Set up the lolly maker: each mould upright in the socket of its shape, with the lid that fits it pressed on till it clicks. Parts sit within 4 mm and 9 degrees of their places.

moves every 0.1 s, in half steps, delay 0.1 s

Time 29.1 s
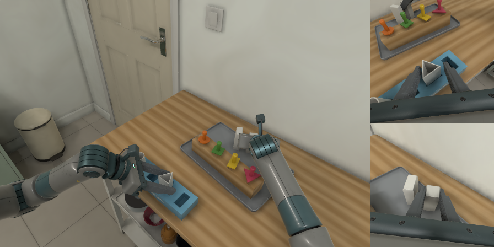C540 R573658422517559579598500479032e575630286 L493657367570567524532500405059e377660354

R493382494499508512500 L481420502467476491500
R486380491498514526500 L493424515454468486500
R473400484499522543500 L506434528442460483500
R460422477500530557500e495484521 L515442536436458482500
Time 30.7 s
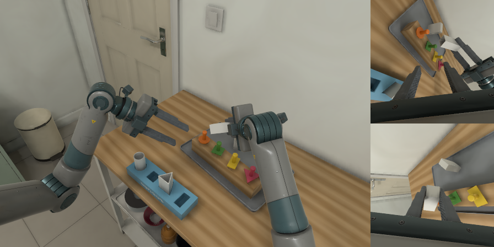C540 R541631405487563577506578437032e563644289 L504627393581558506555419520062e411655356

R436504467498534563500 L535484547444460484500
R449504472499528551500 L531490536456468486500
R463502482499518534500 L522494523469478491500
R478500489500510520500 L512496513483486494500
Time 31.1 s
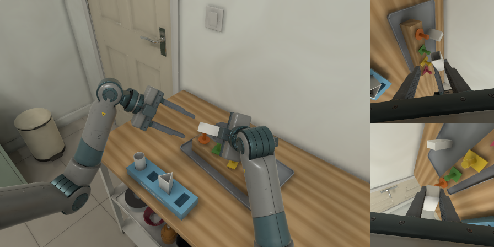C540 R532632400481558579469573439032e554653287 L509625400585553507541427554062e418654353

hold
R495498497
L498498500500498500500
hold
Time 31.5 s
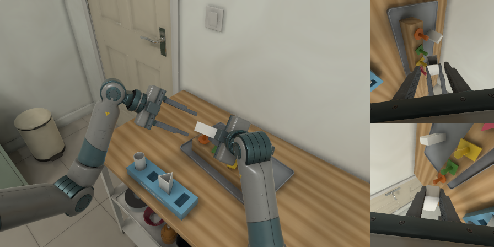C540 R530633399480557580463570440032e552654287 L510624402585552508537429560062e420654352

hold
hold
L515506499
L528516502500500502500
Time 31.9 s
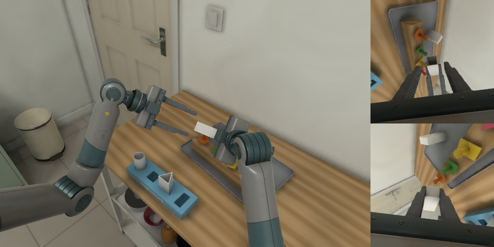C540 R530633399480557580463571440032e552654287 L511625402585552508537429560062e420654352

L546526504
L556532504
L556532504
L548528504
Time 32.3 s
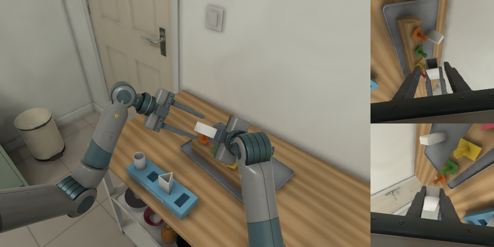C540 R530633399480557580463571440032e552654287 L519630403585553508538430560062e423654351

L531518501
L515508499
hold
L500498500500498500461
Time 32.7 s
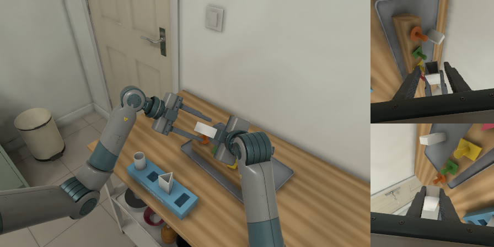C540 R530633399480557580463571440032e552654287 L523632403585553508538430560062e425654350

Le507500495
hold
hold
hold
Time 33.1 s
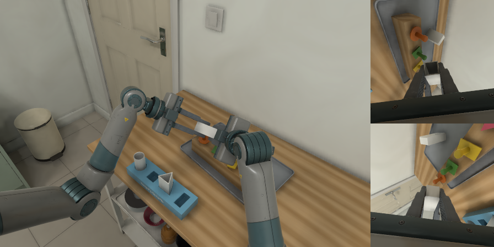C540 R530632399479557580463571440032e553654287 L523632403585553508538430560033e426654349

hold
R498498500500502500525
hold
hold
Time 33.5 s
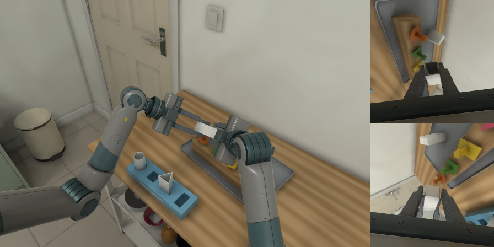C540 R530633399480557580462570440057e552654287 L523632403585553509538430560033e426654349

hold
R501496494 L496498499
R511494486 L494498499
R530494476499496494500 L488498499504502501500
R550494470500490482500 L478498497511506505500
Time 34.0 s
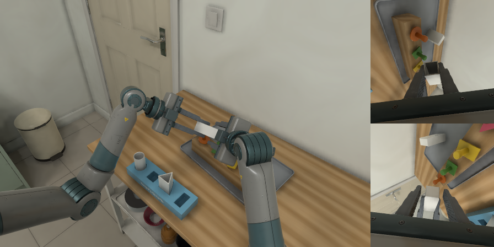C540 R532632398480557580463571440057e554654286 L523632403584553509538430560032e425654349

R559498476501482467500 L465498490522512513500
R559504494501474451500 L451500479536520520500
R550512515501466439495 L441500471547526529500
R545516530501462431500 L434500465554530532500
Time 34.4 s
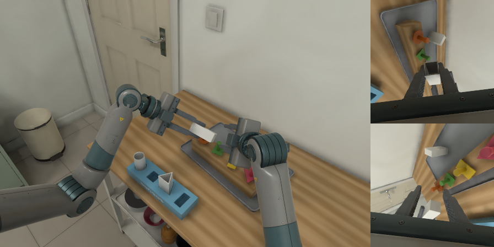C540 R541633396484561578487577437057e563649282 L517632401580559511549425544032e420654353

R541518538500462426492 L430502464558534535500e429480552
R538518541500462426500 L429502462561534538500e412468565
R536520543500462426496 L429504462561534538500e402458571
R533520544502460427500 L429502462561534538500e397444576
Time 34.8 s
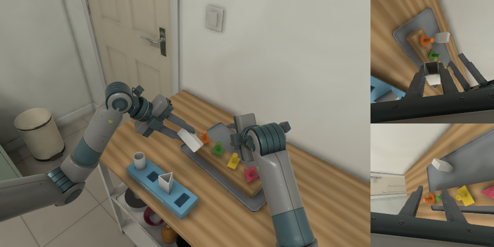C540 R547636403493566575531573439045e569640284 L506632395570569520569428509032e407650362

R533520546502460427497 L429504462559536538500e402440571
R531520546502460427500 L428504464561536538500e404428571
R531520546502460425496 L428506464561534538500e412426565
R530522548502460425500 L430508464561534538500e424428555
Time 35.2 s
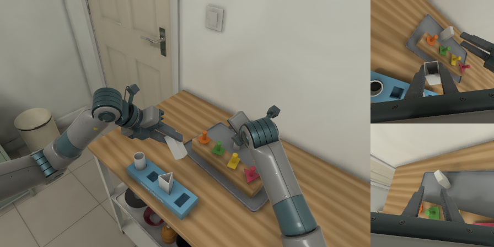C540 R553640410503566575569553451038e572634287 L495633390560573532580447473032e392640373

R527524547502460425497 L430510464559534538500e435434545
R525526546502462427500 L432514465559534538500e440428542
R522526542501464431500 L439526470557532537500e443434537
R517524534501468441500 L448542474554530534500e450456522
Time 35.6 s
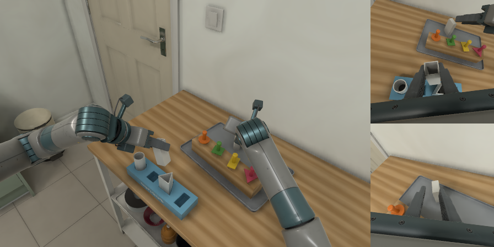C540 R557644418513562577593520469035e573630289 L485636384552571547581477445032e382629380

R511518523502476455500 L461560481541524527500e460488504
R507510514500486471500 L474570486529516519500e463516490
L486562491516510510500
L493544494
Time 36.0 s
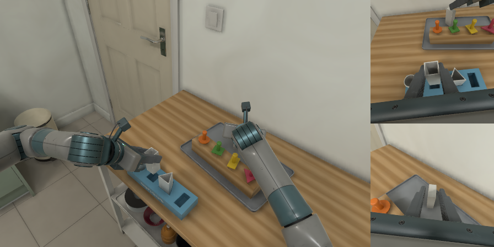C540 R559647421517559579598501479035e574628290 L480646382549568555576499435032e376629380

R498500500500498498500 L497524497
hold
hold
R498498498
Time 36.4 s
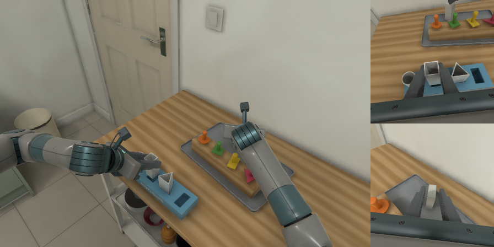C540 R559647421517559579598500480035e574628290 L480649382549567555575500434032e375630379

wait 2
R500504502 L498506500
R500514508 L498514500
R502528517 L498526500
R505538524 L500532500
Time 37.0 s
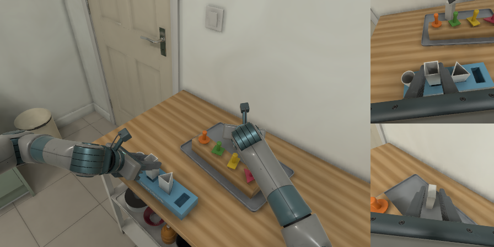C540 R559649422516559579598500480035e573629290 L480651382549568555575500434032e374631378

R506544528 L500538500
R506546530 L498540498
R505540526 L498536498
R504530519 L498528498
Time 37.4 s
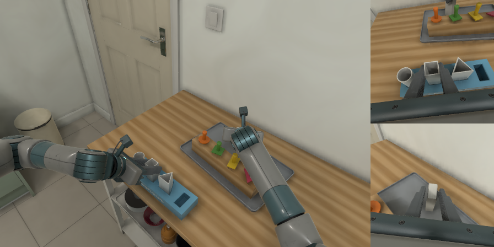C540 R560657427516559579598500480035e570631293 L480657382549568555575500434032e372635376

R501518513 L498518498
hold
hold
R498500500500500500479 L498500498500498500513
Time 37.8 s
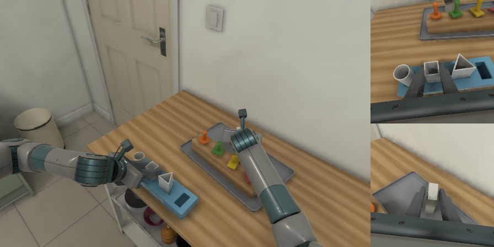C540 R560659429516559579598500480035e569632294 L480659382549567555575500434032e371636375

R498498498
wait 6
R500498498 L500498500
hold
hold
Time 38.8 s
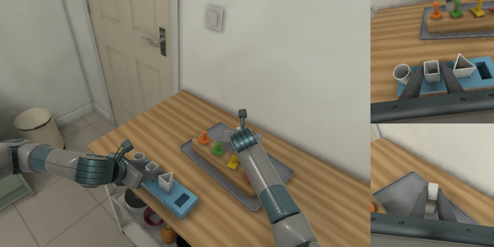C540 R560659429516559579598500480024e569632294 L480660382548568556576500435045e372637374

R500490498 L499492496
R498478498502502502500 L495486493
R497454495503506513500 L489470485
R492434492505512526500 L484456480498500500500e503478515
R487420483507520543500 L486442480489498494500
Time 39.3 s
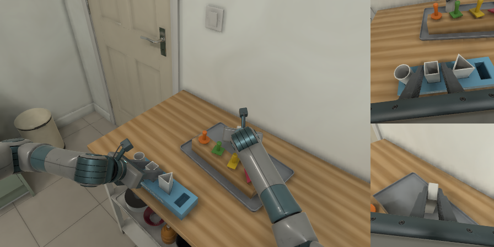C540 R560656429516559579597504478024e569631294 L479657381548568556576500434045e372635375

R479418473508524555500 L493434484481492485500
R474422461510528566500 L511432494465486474500
R468426452509532570500e502518480 L530430503450482464500
R463432445511532572500e499526475 L548436513442478456500
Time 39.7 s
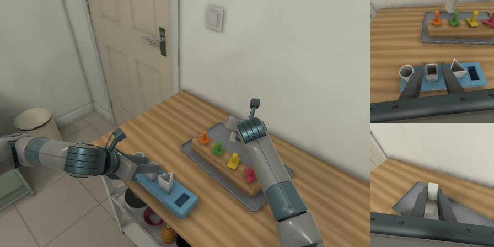C540 R557643424509559580588533466024e570632292 L479647379552570550578485439045e373633377

R460436440511532572500 L557440519437476453503
R459442436511532570500 L567444523435474451500
R456448431511532570500 L570448526435474451500
R454456428511532572500 L572452528435474451500e526538477
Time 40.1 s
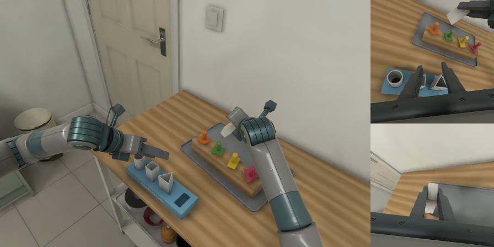C540 R551634415501556583562565456024e569638286 L489638382564569533576448461048e375636375

R453462426511532572500 L573454530435474449500e530542474
R453470424511532572500 L575456533435474449500
R453478424511532572500 L577460533435474449503
R455492425511532572500 L579462534437474449500
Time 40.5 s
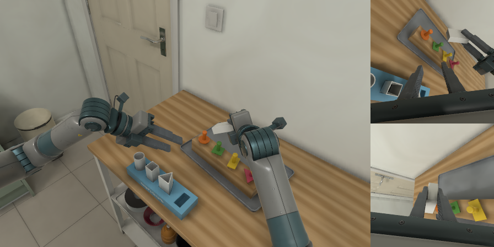C540 R544628404495550587523585453024e564649280 L501632387578560519562421495048e381643371

R458506431509532570500 L577468531437474451500
R465518443509528561500 L570474528444478457500
R474526459508524549500e435566459 L559482521454482465500
R485522476505516534500e454544469 L540490515469486475500
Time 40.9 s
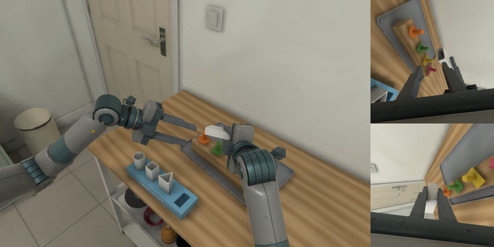C540 R538629393492543590483589457024e553661273 L513627392589544513539413530051e390651364

R490514488 L523494507
R495506493502504509500
R497502497 L502496500
hold
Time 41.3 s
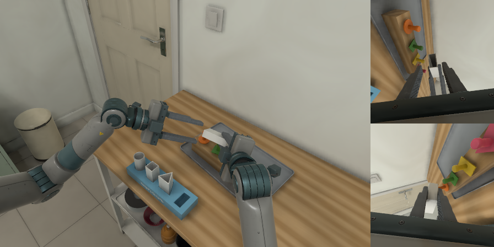C540 R537632391492540591471587459024e549665270 L517626394592538513530414540051e393653361

hold
L514504501
L532510503500498500500
L552516505
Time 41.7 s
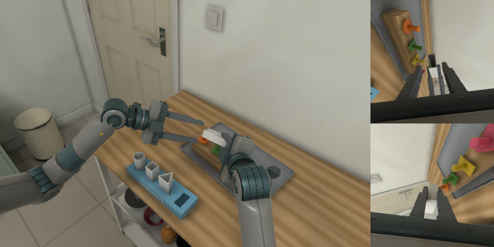C540 R537632391493540591471587460024e549665270 L518627394592537513530413540051e394654361

L562520506
L560520507
L550518505
L532514503
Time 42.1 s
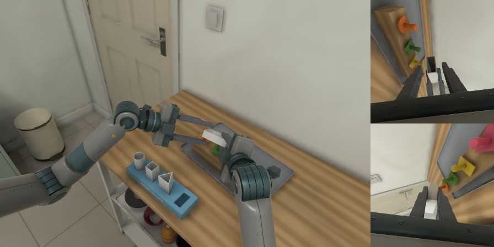C540 R537632391493540591471587460024e549665270 L527630395592538513529414541051e402653360

hold
hold
L500498500500500500463
hold
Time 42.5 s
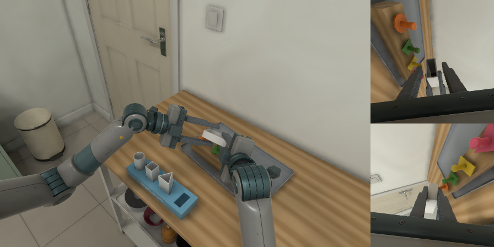C540 R537632391492540591471587460024e549665270 L530631396592537514529413541046e404653359

hold
hold
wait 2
R498498498500500500524
hold
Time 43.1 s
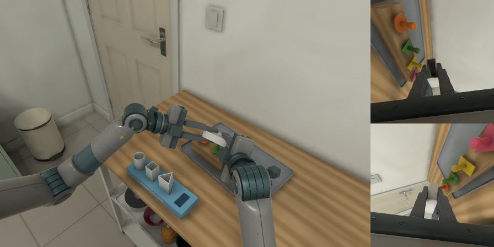C540 R537632391493540591471587460024e549665270 L531631396592538513529413541023e404653359

hold
hold
R501496494
R509496486 L496498499
R523494468499496494500 L490498498502500500500
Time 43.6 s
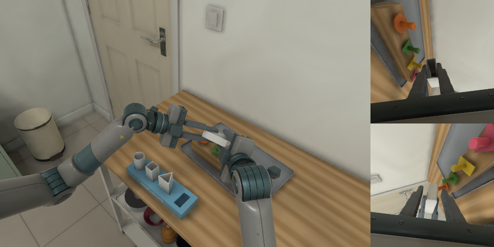C540 R537632391492540591471587460048e549665270 L531631396592538513529414541023e404653359

R538494449501490486500 L483500494509502506500
R541496435502480472503 L475504482519508515500
R534498432504470456500 L469506463534514524500
R521500433506462444510 L465510447544518532500e473466537
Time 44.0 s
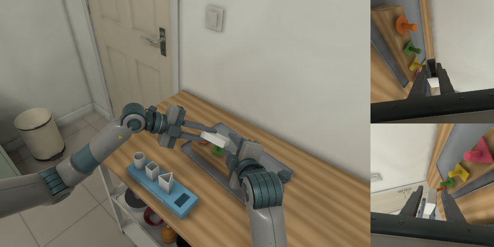C540 R543631383491540591481589459051e559661259 L528632394590541514534413535023e401652361

R510504435506456438500 L460514438553520538500
R503506433506454436511e587430404 L457516433556522543500
R499506432506454434500e582424407 L458518431558524544500
R497506432506454434511 L458518431558524545500
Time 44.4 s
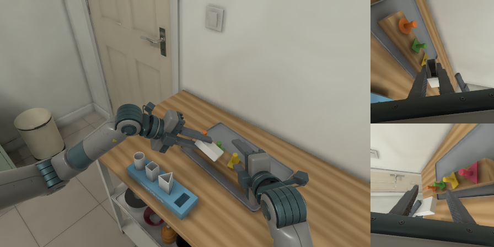C540 R545632373484542589521590462072e572652244 L522634385582554519554416506023e398646367

R494508433506452434500 L455518433560524546500
R494508433506452434510 L455518435560524546500
R496510434506452434500 L455520435560524544500
R495510431507454432511 L457524437558522544500
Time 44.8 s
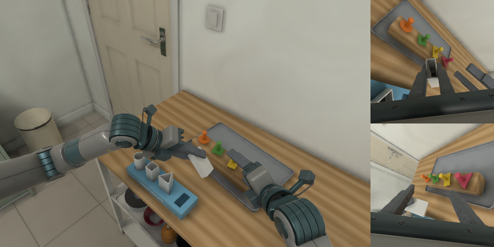C540 R545634363477546586560576475093e583639230 L516637374570565528571435472023e400638373

R495510431507454432500 L458526438558522544500e539446527
R495510431504454433511 L460530442558522545500e545418539
R494510433504452433500 L463534447558524545500e551388548
R496510434504452433510 L467538456554522543500e553378547
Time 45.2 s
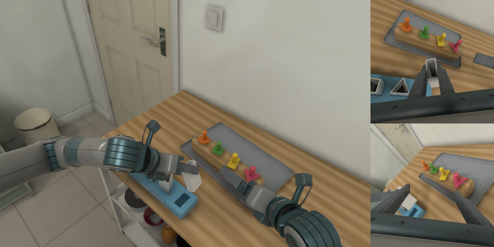C540 R545635352475552582587548496115e590624220 L510642364559569543578467447023e406627378

R494510433506452434500 L472538469546518535500e554388534
R496508436506458438503 L478532481533512526500e544412522
R496506446505464448500 L484520490521508517500e532436513
R496504460503472460500 Le519458508
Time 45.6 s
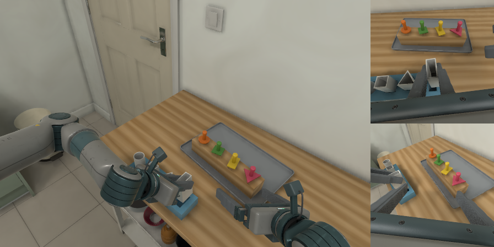C540 R544637342475559577597515520128e593609212 L507648359551567554576495435023e414612383

R497502475501482476500
hold
R497500493499496494500
hold
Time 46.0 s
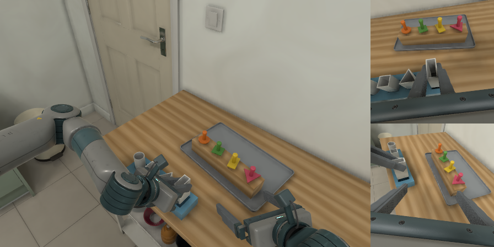C540 R544638338476561575595501530128e594604210 L506649359549567556575499434023e415609383

hold
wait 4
R496498499
hold
hold
